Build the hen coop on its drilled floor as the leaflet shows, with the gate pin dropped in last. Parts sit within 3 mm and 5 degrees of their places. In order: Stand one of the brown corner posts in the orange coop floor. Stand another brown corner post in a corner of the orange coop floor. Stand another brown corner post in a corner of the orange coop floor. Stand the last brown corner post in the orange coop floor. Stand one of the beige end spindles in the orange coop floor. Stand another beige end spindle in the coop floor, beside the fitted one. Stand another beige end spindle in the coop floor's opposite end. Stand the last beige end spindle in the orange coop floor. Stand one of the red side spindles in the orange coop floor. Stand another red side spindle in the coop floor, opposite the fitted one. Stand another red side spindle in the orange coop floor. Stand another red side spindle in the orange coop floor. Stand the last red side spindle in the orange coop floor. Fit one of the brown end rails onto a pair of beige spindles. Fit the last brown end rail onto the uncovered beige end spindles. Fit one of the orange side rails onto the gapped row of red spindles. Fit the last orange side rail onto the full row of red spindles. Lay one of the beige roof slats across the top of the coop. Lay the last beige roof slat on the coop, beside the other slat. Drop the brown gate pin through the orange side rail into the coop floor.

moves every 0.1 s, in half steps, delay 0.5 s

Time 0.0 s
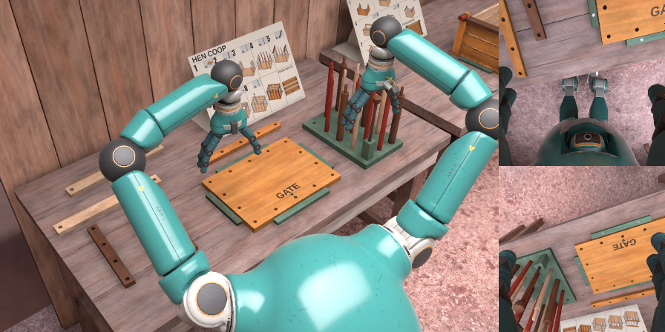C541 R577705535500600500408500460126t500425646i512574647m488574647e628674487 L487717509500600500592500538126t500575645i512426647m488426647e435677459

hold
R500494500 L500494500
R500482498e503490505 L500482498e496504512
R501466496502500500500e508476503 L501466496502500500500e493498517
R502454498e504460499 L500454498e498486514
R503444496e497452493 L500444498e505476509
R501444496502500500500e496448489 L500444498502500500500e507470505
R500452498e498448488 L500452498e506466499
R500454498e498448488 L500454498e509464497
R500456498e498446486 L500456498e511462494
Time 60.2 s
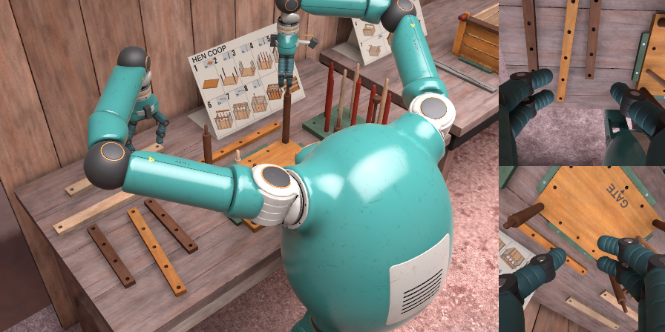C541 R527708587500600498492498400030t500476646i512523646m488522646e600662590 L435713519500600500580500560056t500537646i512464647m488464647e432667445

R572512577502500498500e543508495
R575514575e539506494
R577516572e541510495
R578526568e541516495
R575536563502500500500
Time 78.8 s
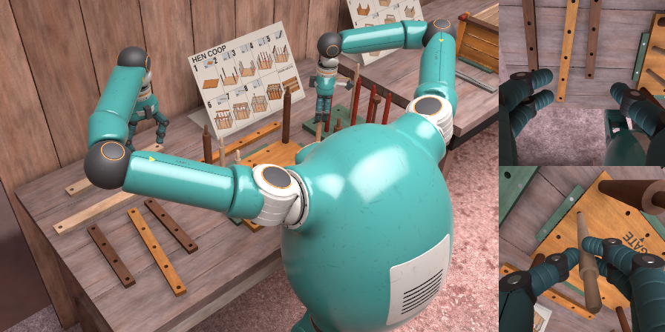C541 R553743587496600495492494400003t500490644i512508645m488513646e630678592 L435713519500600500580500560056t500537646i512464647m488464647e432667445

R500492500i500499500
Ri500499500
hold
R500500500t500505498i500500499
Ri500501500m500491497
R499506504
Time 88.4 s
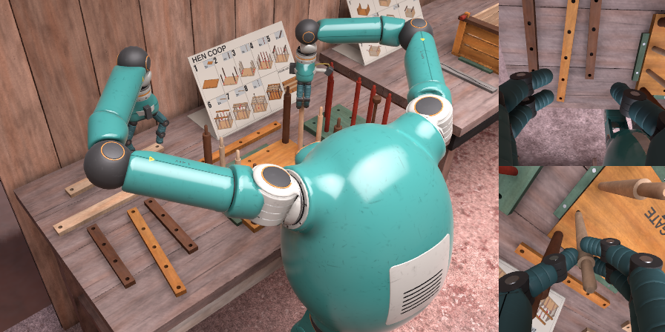C541 R540740600499600496492496400003t500489644i512507645m488512646e615679595 L435713519500600500580500560056t500537646i512464647m488464647e432667445

Rt500508497i500498499m500488495
Rt500509496i500497499
Rt500507497m500490496
Rt500503499i500499500m500497499
R500500500t500499500i500501500m500501500
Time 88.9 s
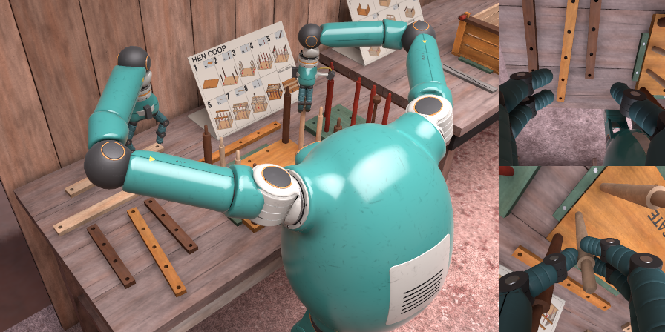C541 R541743601497600495492494400003t500489644i512507645m488512646e617682595 L435713519499600500580500560056t500537646i512464647m488464647e432667445

Rt500498500i500503500m500502500
R500496502t500497500i500504500m500503500
R500482500t500496500i500505501m500504500
R500464500t500489501i500515501m500510500
R502440500t500491501i500513501m500507500e499468494
R504420503502500498500
R505404505
R509402510
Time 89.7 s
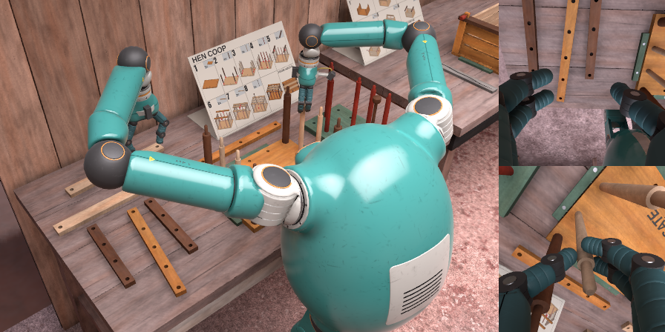C541 R541743601497600494492494400008t500487644i512508645m488515646e617682595 L435713519500600500580500560056t500537646i512464647m488464647e432667445

R517408519502500498500
R526420527
R535448536502500498500e516478490
R543480548e523490494
R553510559502500498500e531506497
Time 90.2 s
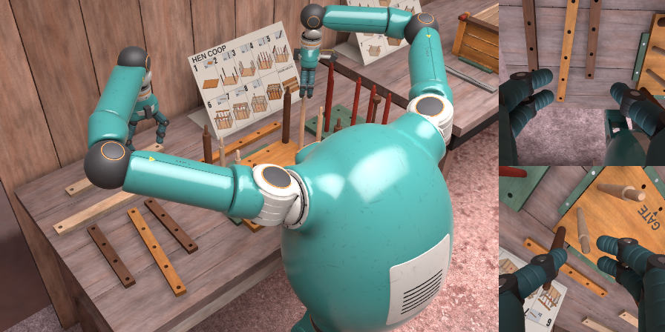C541 R542726602497600496492496400029t500477645i512522646m488523646e617674593 L435713519499600500580500560056t500537646i512464647m488464647e432667445

R558530568502500498500e533516499
R554550568502500498500
R548566563504500499500
R540574549504500499500
R531578535
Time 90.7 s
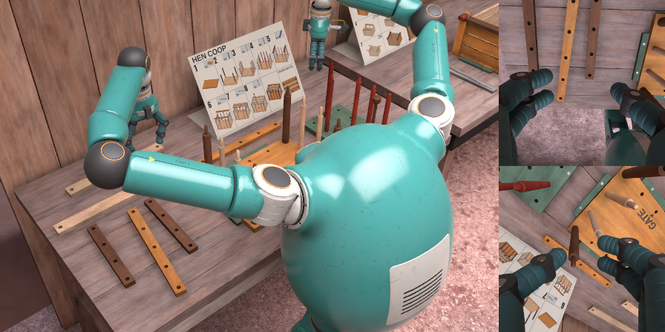C541 R549709610498600497492497400029t500477645i512523646m488523646e620668591 L435713519500600500580500560056t500537646i512464647m488464647e432667445

R519574519
R509564508
R504550501
R500536498
R500520498
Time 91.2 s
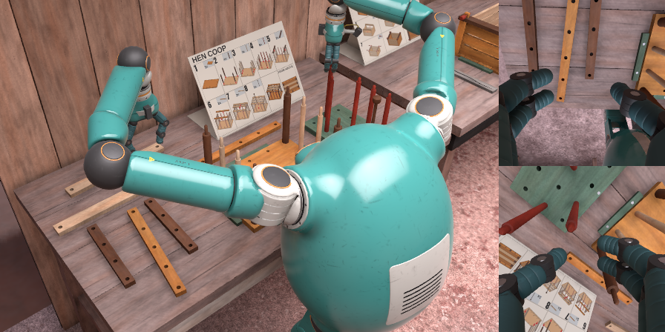C541 R563723627499600500492500400029t500476645i512523646m488523646e628674591 L435713519499600500580500560056t500537646i512464647m488464647e432667445

R500506500e498494500
hold
hold
R500500500500500498500t500504500i500496500m500496500
Rt500505500i500495500m500495500
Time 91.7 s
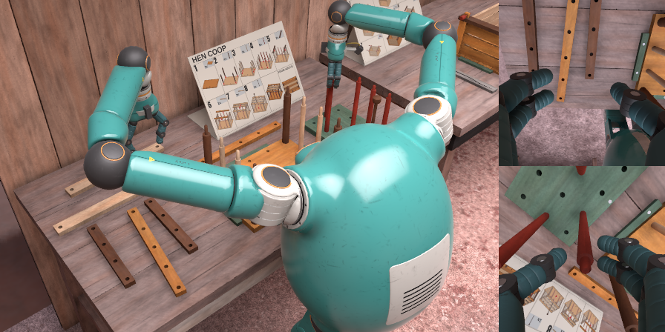C541 R566738629499600500492500400029t500476645i512523646m488523646e631681592 L435713519499600500580500560056t500537646i512464647m488464647e432667445

Rt500505500
Rt500505500i500495500m500495500
Rt500505500i500495500m500495500
Rt500505500i500495500m500495500
Rt500505500i500495500m500495500
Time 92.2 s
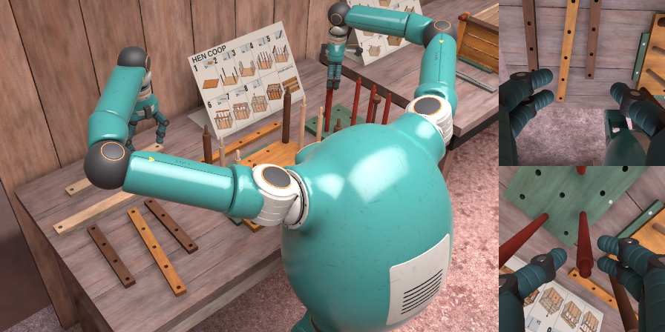C541 R566739629500600500492500400028t500477645i512522646m488522646e631680592 L435713519499600500580500560056t500537646i512464647m488464647e432667445

Rt500504500i500495500m500495500
Rt500503499i500498499m500498499
R500496500t500508496i500495497m500494497
R500484500t500513494i500491496m500491496
R498468500
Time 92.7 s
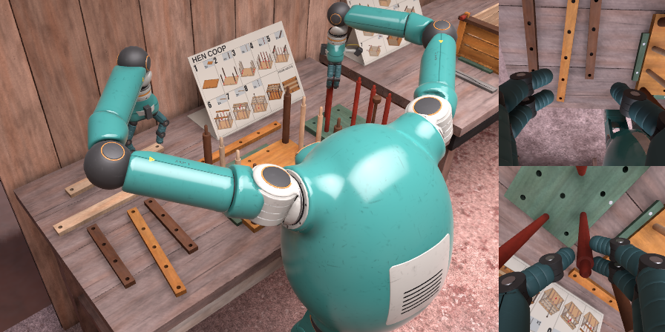C541 R566739629500600500492500400012t500485645i512515647m488515647e630680592 L435713519499600500580500560056t500537646i512464647m488464647e432667445

R494452501t500511495i500491497m500491497
R484440501t500512494i500490496m500490496
R457440503
R430446505
R410460505
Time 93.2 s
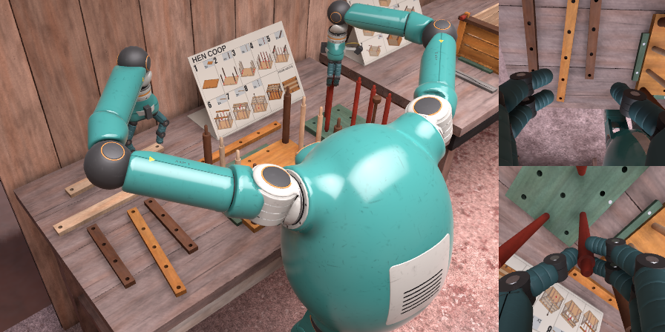C541 R565736629500600500492500400004t500490644i512511646m488511646e630679592 L435713519499600500580500560056t500537646i512464647m488464647e432667445

R402472506500500500500
R399480499498500502500e397488499
R398482491
R400484479
R404492468
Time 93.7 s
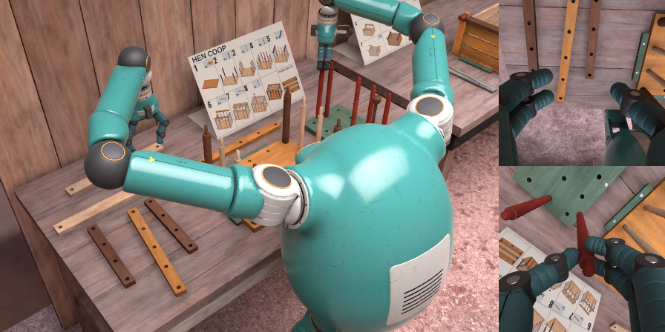C541 R554722630500600500492500400004t500490644i512511646m488511646e621675593 L435713519499600500580500560056t500537646i512464647m488464647e432667445

R409494452500500500500
R417498440
R424502431500500502500e450492484
R427506425498500502500
R432510422
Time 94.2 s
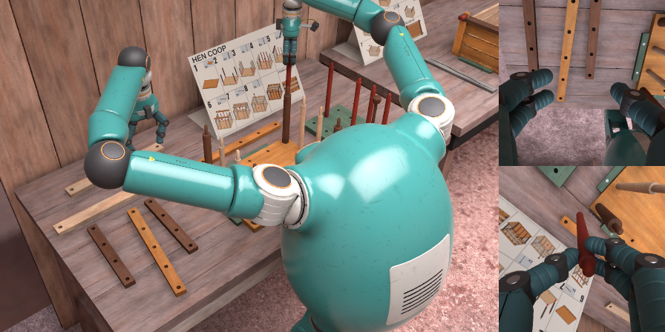C541 R527717628500600499492499400004t500490644i512511646m488511646e594673592 L435713519499600500580500560056t500537646i512464647m488464647e432667445

R434510420498500502500
R438512419
R441514417e457500477
R443520416498500500500e456502474
R445528418e456508474
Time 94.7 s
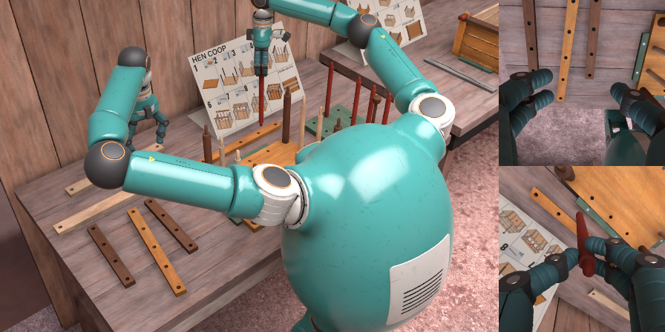C541 R506717610500600498492498400004t500490644i512511646m488511646e577672587 L435713519499600500580500560056t500537646i512464647m488464647e432667445

R453542431
R462548447
R481546470
R492536487
R498520498
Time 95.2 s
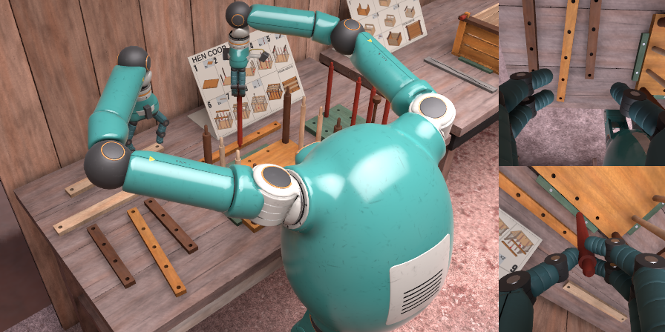C541 R490722587499600496492496400004t500490644i512511646m488511646e565673581 L435713519499600500580500560056t500537646i512464647m488464647e432667445

hold
R500500500500500502500
hold
hold
R500506500
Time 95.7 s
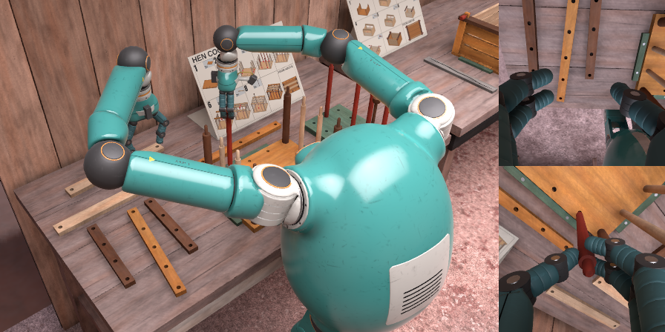C541 R483733577499600496492496400004t500490644i512511646m488511646e558679578 L435713519499600500580500560056t500537646i512464647m488464647e432667445

R500512498
R502516498
R502514500
R500516502
R498516502498500498500
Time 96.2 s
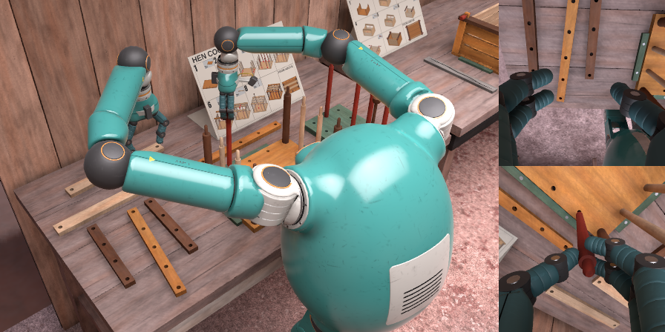C541 R483733577498600496492496400004t500490644i512511646m488511646e559679579 L435713519499600500580500560056t500537646i512464647m488464647e432667445

R497518504
R497516504498500500500
R498510502498500500500
hold
R500502500t500511495m500489495
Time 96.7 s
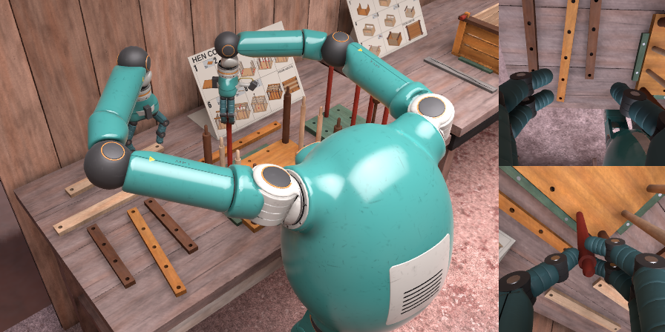C541 R483737577499600496492496400004t500490644i512511646m488511646e559681579 L435713519499600500580500560056t500537646i512464647m488464647e432667445

hold
Rt500508497i500492497m500492497
R500500500t500503499i500497499m500497499
R500498500t500499500i500501500m500501500
Rt500498500i500502500m500502500
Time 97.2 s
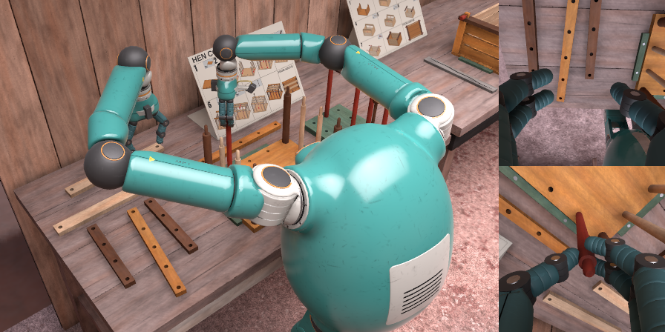C541 R483740578500600494492494400003t500490644i512511646m488511646e558683579 L435713519499600500580500560056t500537646i512464647m488464647e432667445

R500496500t500497500i500503500m500503500
R500482500t500496500i500504500m500504500
R502460500t500489500i500511500m500510500e499474494
R506432501i500509500e503458492
R514412500t500493501i500506501e509450495
R533408499m500502501e525450506
R551412500
R575434500
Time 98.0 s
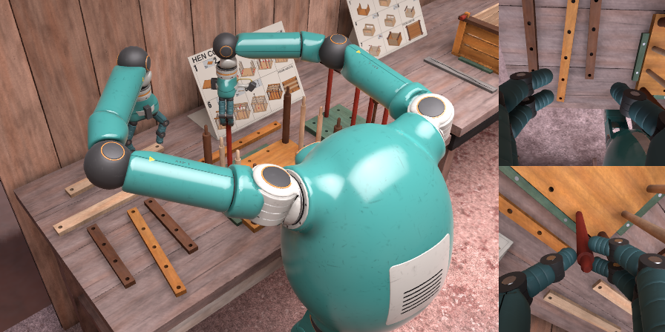C541 R483737578500600494492494401013t500485645i512515646m488515646e558683579 L435713519500600500580500560056t500537646i512464647m488464647e432667445

R593460499
R605480505500500498500
R608490510502500498500e606488536
R609496514e607492528
R609500516e608498522
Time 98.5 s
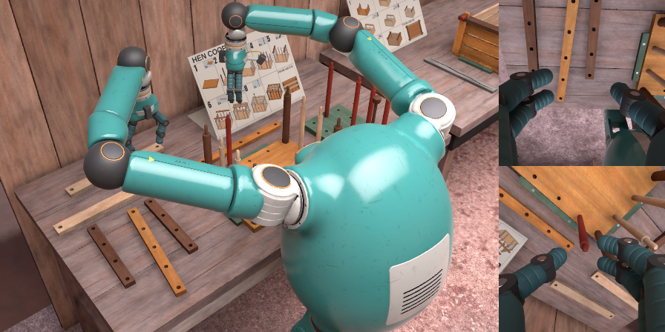C541 R491715578499600495492495400029t500476646i512523647m488523647e564670579 L435713519500600500580500560056t500537646i512464647m488464647e432667445

R610502520
R609502526500500498500
R607500530
R605500528
R605502528500500498500e604502483
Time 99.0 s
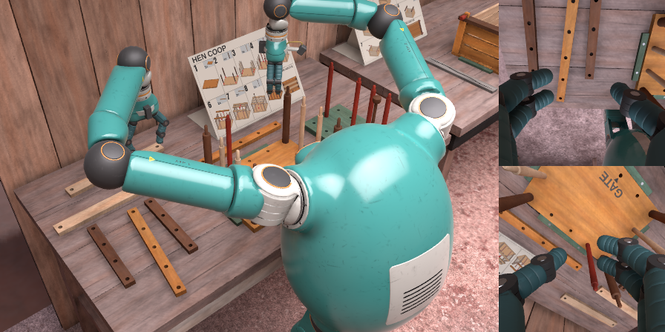C541 R520710580499600497492497400029t500477646i512523647m488522647e590666589 L435713519500600500580500560056t500537646i512464647m488464647e432667445

R607500530502500498500e604500475
R607500530e599502468
R607498530
R607496528
R607498528502500498500
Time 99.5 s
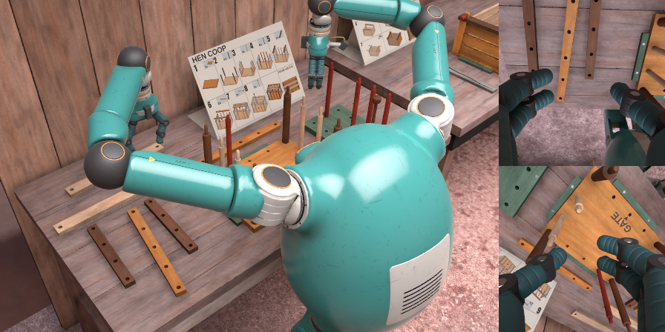C541 R549710587499600497492497400029t500477646i512523647m488522647e619668591 L435713519500600500580500560056t500537646i512464647m488464647e432667445

R607498528
R605504528
R597524524
R586548522502500500500
R564576517
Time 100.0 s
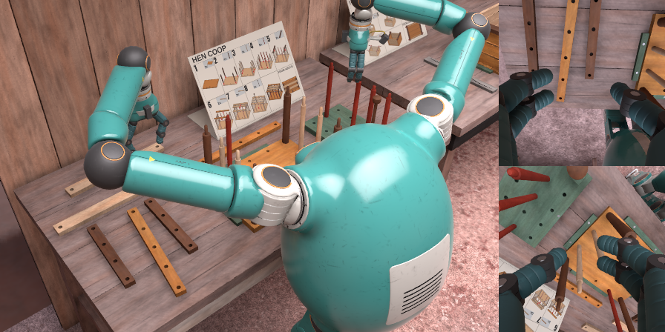C541 R578710595500600498491498400029t500477646i512523647m488522647e646669582 L435713519500600500580500560056t500537646i512464647m488464647e432667445

R543592511
R521590506500500498500
R508576503
R500556502
R500540500
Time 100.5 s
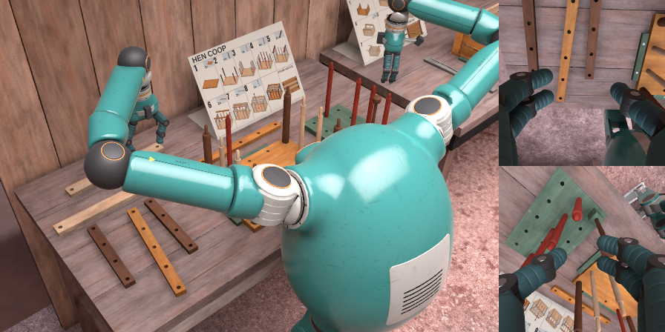C541 R603717602499600500492500400029t500476646i512523647m488522647e666670566 L435713519500600500580500560056t500537646i512464647m488464647e432667445

R500522498
hold
hold
hold
Rt500505500i500494500m500494500
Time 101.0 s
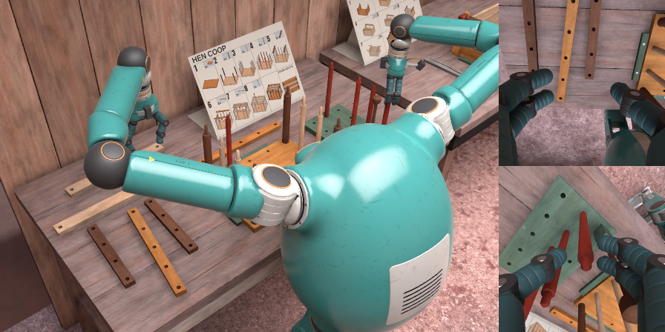C541 R607737603500600499492499400029t500477646i512523647m488522647e669671562 L435713519500600500580500560056t500537646i512464647m488464647e432667445

hold
Rt500505500i500494500m500494500
R498498500502500500500t500505500i500494500m500494500
Rt500505500i500494500m500494500
Rt500505500i500494500m500494500
Rt500505500
R500498502t500505498i500496498m500496498
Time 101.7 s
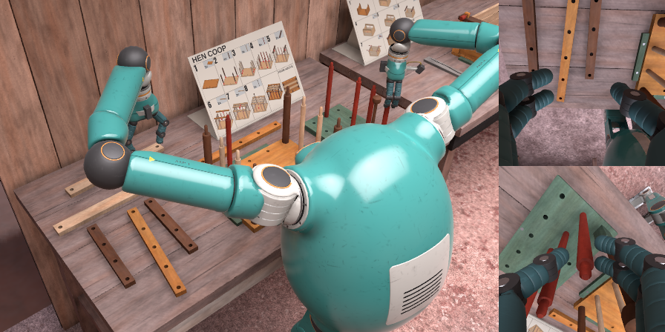C541 R607739603500600500492500400022t500480646i512519647m488519647e669671562 L435713519499600500580500560056t500537646i512464647m488464647e432667445

R500484500t500509496i500493497m500492497
R500464500t500511495i500491496m500491496
R500438498t500509496i500493497m500493497
R501418496t500510496i500492497m500492497
R502404488498500500500t500509496
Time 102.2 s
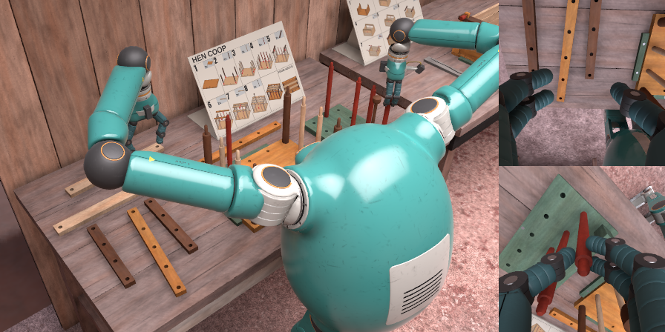C541 R607739603500600501492501400008t500486646i512512647m488512647e669671562 L435713519499600500580500560056t500537646i512464647m488464647e432667445

R500400476m500493497
R499406455
R498418437498500500500
R489438421
R474460413
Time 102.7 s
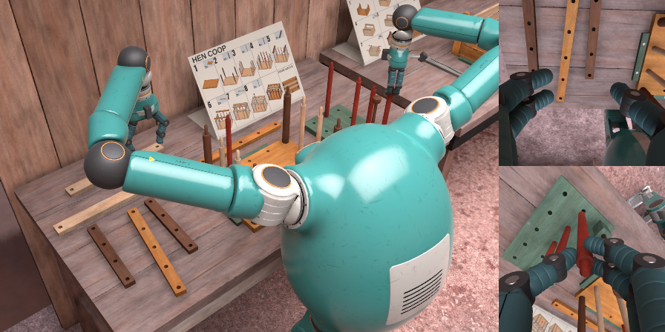C541 R607726603500600501492501400004t500488645i512510646m488510646e670670561 L435713519499600500580500560056t500537646i512464647m488464647e432667445

R449478415496500501500
R428488423
R411498437e438490567
R402504445e419480572
R399508449496500499500
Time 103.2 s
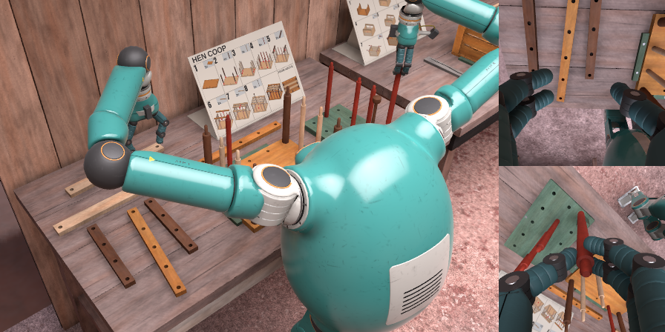C541 R606703589500600500492500400004t500488645i512510646m488510646e671668558 L435713519499600500580500560056t500537646i512464647m488464647e432667445

R398512453
R400518455498500502500
R400522453
R403524451498500502500e390488539
R405526452e390488528
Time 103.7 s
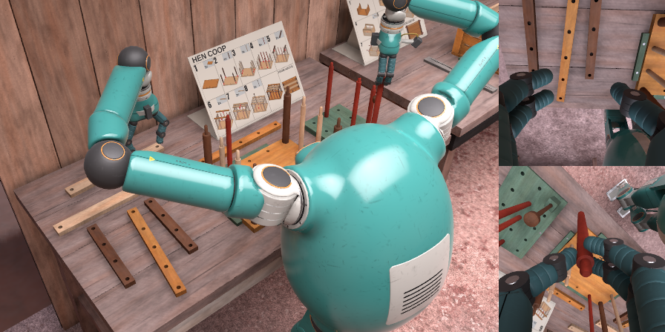C541 R587700570500600499492499400004t500488645i512510646m488510646e659665571 L435713519499600500580500560056t500537646i512464647m488464647e432667445

R407530452498500502500e390490518
R407536452
R409538452
R411542453498500502500
R412546455
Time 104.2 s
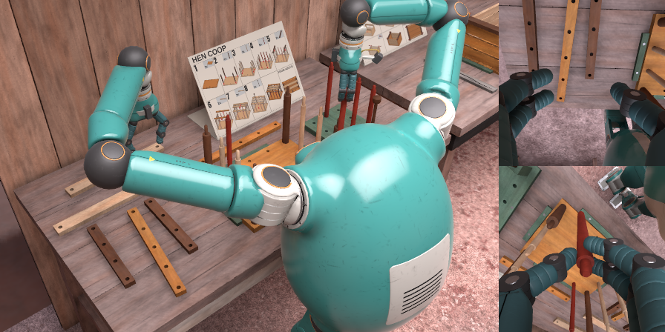C541 R561705557500600498491498400004t500488645i512510646m488510646e629662586 L435713519499600500580501560056t500537646i512464647m488464647e432667445

R416552456e405514486
R427560462e417518484
R442564470
R466556484
R487542494
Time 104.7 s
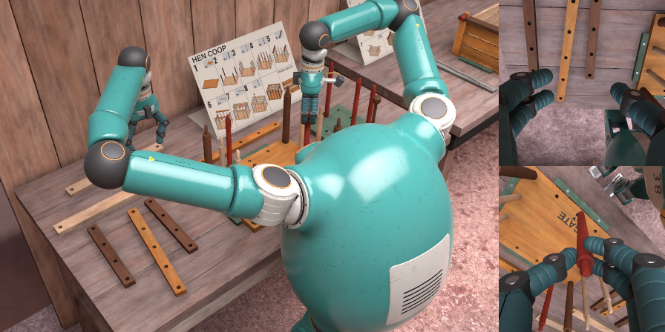C541 R536715544500600496492496400004t500488645i512510646m488510646e597661589 L435713519499600500580500560056t500537646i512464647m488464647e432667445

R496522499
hold
R500500500
hold
hold
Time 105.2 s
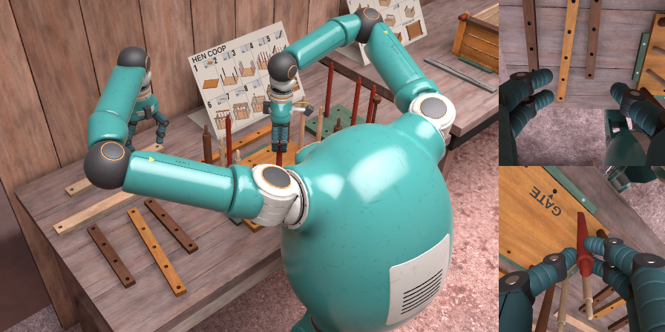C541 R519730535500600496492496400004t500488645i512510646m488510646e576667585 L435713519499600500580500560056t500537646i512464647m488464647e432667445

R501506504
R501514508
R501516506
R500514502
R498514500502500500500
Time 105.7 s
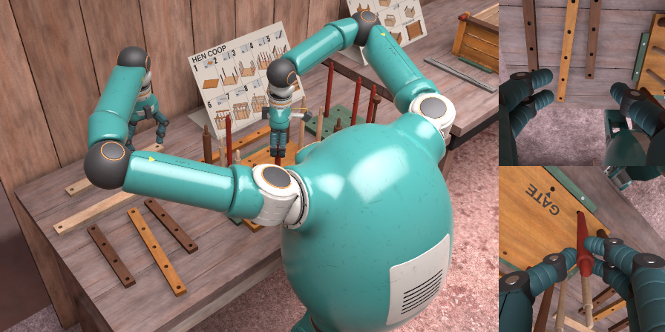C541 R519733534499600495492495400004t500488645i512510646m488510646e576669586 L435713519499600500580500560056t500537646i512464647m488464647e432667445

R498518498
R499518494502500498500
R499516494502500498500
R498510498502500500500
hold
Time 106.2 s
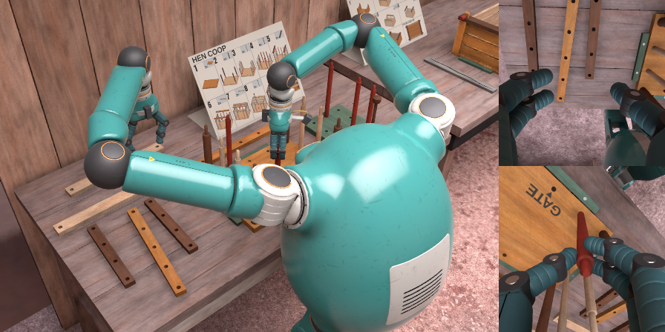C541 R519736536499600495492495400004t500488645i512510646m488510646e576671586 L435713519499600500580500560056t500537646i512464647m488464647e432667445

hold
R500502500t500506497i500495498m500495498
R500500500t500502499i500498499m500498499
Rt500499500i500501500m500501500
R500496500t500498500i500502500m500502500
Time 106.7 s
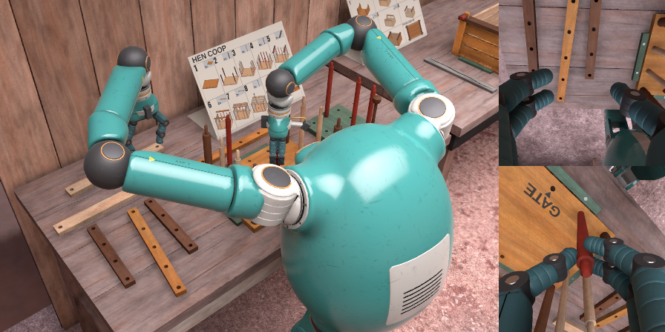C541 R518740535500600497492497400004t500489645i512510646m488510646e574673586 L435713519499600500580500560056t500537646i512464647m488464647e432667445

R500482500t500497500i500503500m500503500
R500460500t500496500i500504500m500504500
R501432504t500490500i500512500m500512500e513458492
R505410509t500492500i500510500m500510500e520448489
R508398515e528450490
R512396528e534454491
R516408547
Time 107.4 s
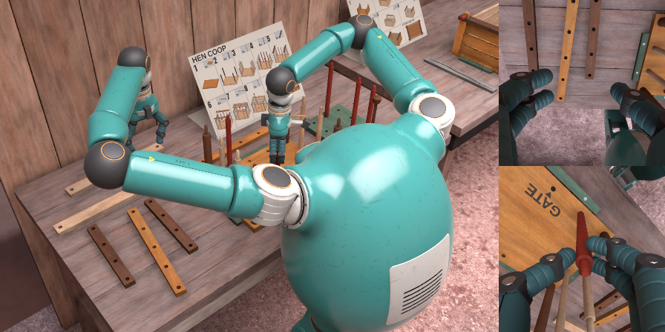C541 R518737535500600497492497400010t500485645i512513646m488512646e574672586 L435713519500600500580500560056t500537646i512464647m488464647e432667445

R524424565
R531454582
R537482595502500498500
R540506602e567518521
R538518604502500500500
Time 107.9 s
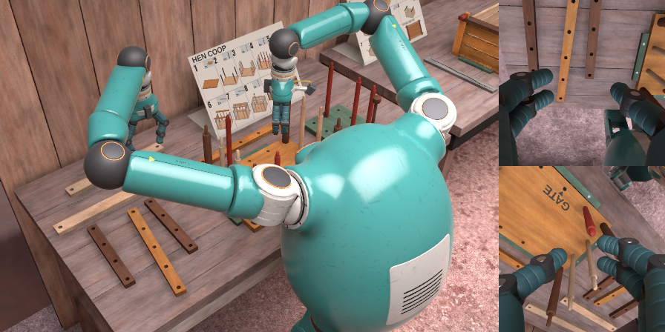C541 R520712540500600498492498400029t500477645i512523646m488523646e581660584 L435713519499600500580500560056t500537646i512464647m488464647e432667445

R538524602
R540524602
R540520602
R542518602
R542514602e542514503
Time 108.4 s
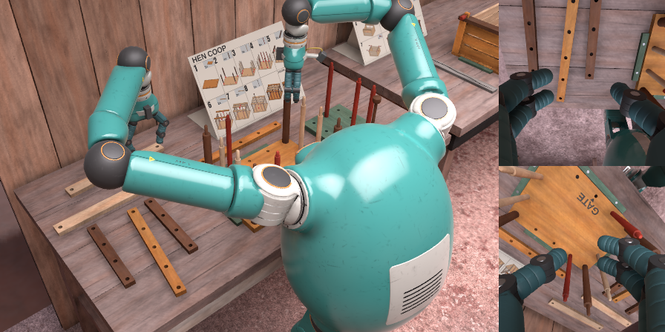C541 R529705564500600498492498400029t500477645i512523646m488523646e597660588 L435713519500600500580500560056t500537646i512464647m488464647e432667445

R544512603e536508500
R544510601504500501500
R546508601
R546508601
R546510601
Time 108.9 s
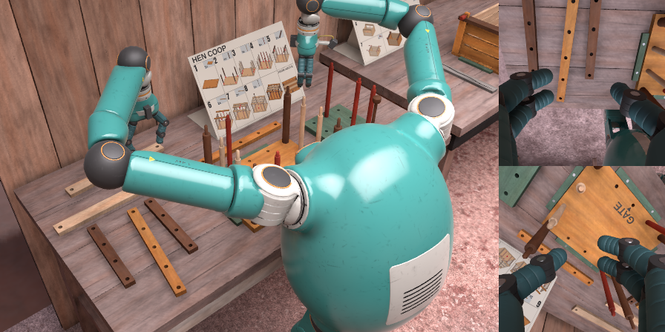C541 R540711591500600498492498400029t500477645i512523646m488523646e612668592 L435713519499600500580500560056t500537646i512464647m488464647e432667445

R548512599502500498500
R549514597
R549520595e491508503
R546532591
R538552579
